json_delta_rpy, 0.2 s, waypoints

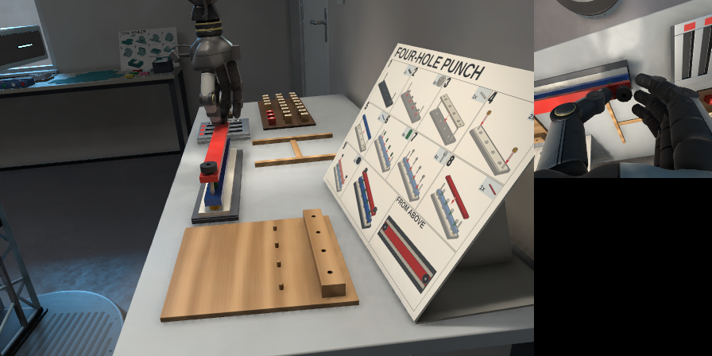R 601 150 120, 1 0 -100, 21 98 1, 37, tips 0 -31 176, 30 28 178, 0 29 178, -30 29 178. Base. Camera 768 -801 360, -7 91 -40, 100 4 -8

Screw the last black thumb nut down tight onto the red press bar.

{"arm": {"position": {"x": 0.1, "y": 0.1, "z": 0.8}, "rotation": {"roll": -0.4, "pitch": 0.3, "yaw": 27.5}, "thumb": {"thumb_x": 0.0, "thumb_y": 0.1, "thumb_z": 0.1}, "index": {"index_x": 0.0, "index_y": 0.1, "index_z": -0.1}, "middle": {"middle_x": 0.0, "middle_y": 0.5, "middle_z": 0.2}, "ring": {"ring_x": 0.0, "ring_y": 0.3, "ring_z": -0.1}}}
